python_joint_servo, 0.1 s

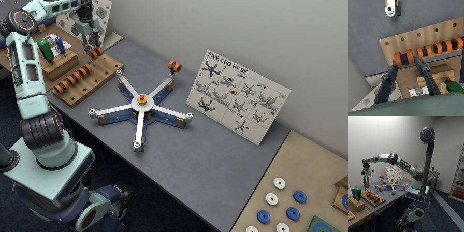R joints -50 56 -51 70 45 72 100, 599 256 168, 2 4 -100, -98 19 -1, 52. Torso joints 332. Base. Camera -228 -565 1091, 55 23 -80, 43 -90 4
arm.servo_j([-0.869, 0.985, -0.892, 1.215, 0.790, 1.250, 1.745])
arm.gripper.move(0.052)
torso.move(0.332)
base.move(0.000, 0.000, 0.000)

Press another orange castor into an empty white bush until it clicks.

arm.servo_j([-0.845, 0.897, -0.915, 1.320, 0.750, 1.254, 1.632])
arm.gripper.move(0.043)
torso.move(0.331)
